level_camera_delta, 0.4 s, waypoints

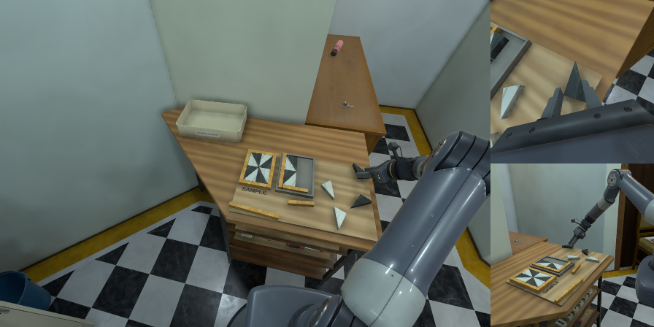R 476 699 557, -34 77 54, 85 0 53, 39. Base. Camera 750, 0 76 65, 100 0 0

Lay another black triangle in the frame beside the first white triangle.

R457462492501506500489 B500500500
